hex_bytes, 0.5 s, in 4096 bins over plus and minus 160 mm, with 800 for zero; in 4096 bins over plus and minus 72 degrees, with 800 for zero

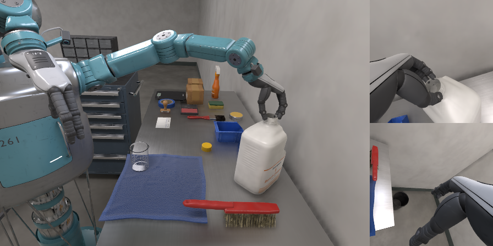R -230 201 363, 0 100 0, 71 0 -70, 96, tips 15 -12 123, 21 106 124, 4 106 125. L 285 285 604, 6 97 -25, -96 0 -27, 34, tips 15 -28 124, 22 -76 125, 4 -78 125. Camera 1456, 2 47 88, 100 -3 0

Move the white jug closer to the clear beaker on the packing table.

8008008008008008000008008008008008008008008008008459C76FF7F6800830CD6800800800800800800800800800
